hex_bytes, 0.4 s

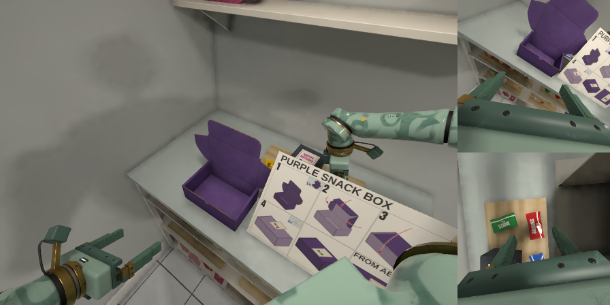R 364 511 392, 31 94 -15, -43 -1 -90, 71. L -212 456 174, 42 55 72, 91 -24 -35, 110. Base. Head -24 45. Camera 660, 0 70 71, 100 0 0

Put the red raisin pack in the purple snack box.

81E7F38B98088027F15AC800800800800800800000800800800800800
